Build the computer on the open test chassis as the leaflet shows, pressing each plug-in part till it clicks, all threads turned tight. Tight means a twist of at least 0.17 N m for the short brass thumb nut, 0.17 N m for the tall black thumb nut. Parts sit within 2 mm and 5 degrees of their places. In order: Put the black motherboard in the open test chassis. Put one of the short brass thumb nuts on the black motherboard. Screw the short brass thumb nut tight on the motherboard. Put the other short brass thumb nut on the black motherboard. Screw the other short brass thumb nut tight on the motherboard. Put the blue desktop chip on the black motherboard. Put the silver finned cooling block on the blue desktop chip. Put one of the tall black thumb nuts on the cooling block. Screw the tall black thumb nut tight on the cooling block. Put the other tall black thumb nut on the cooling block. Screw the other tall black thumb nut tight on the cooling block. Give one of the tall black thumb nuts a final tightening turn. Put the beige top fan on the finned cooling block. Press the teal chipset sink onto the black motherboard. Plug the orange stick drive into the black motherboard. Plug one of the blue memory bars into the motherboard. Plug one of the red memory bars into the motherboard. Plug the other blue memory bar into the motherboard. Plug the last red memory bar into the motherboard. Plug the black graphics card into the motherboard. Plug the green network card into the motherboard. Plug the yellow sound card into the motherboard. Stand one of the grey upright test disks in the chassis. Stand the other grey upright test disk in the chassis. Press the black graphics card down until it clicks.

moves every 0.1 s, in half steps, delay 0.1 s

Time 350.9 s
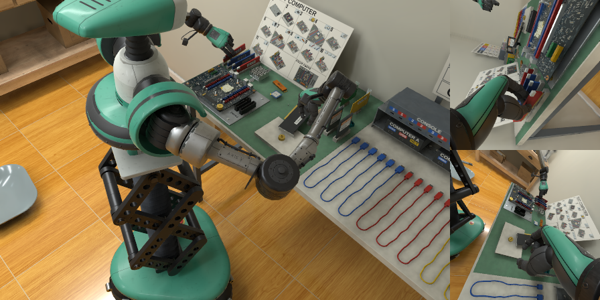C547 R559720495501600496456504590012t515528624i515566625m506544574r490540566l478539560e526688410 L502760643555581521442518580001t516461624i524445626m507445626r490457556l478459551e405684611

L497502497497500503500
L499502498496500506500
L502502499494500507500
L501504502493500509500
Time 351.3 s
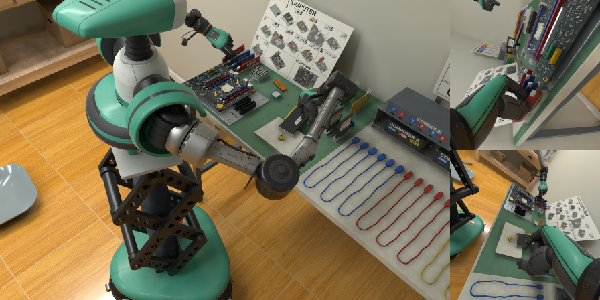C547 R559720495501600496456504590012t515528624i515566625m506544574r490540566l478539560e526688410 L501761642553583519442519579001t516461624i524445626m507446625r490457556l478459551e406684611

L501504502493500509500e510516498
L503502501494502507500
L501504502494500507500
L503502501494500507500
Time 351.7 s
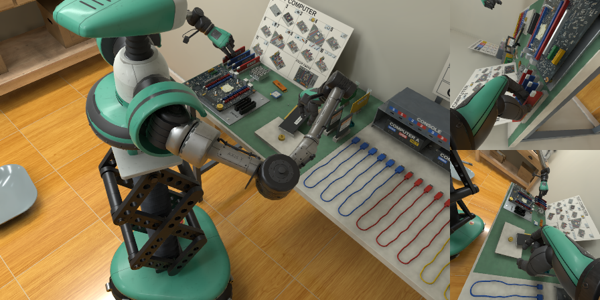C547 R559720495501600496456504590012t515528624i515566625m506544574r490540566l478539560e526688410 L502762642549586515442519579001t516461624i524445626m507446625r490457556l478459551e408687611

L502502499
L500502500502500499500
hold
hold
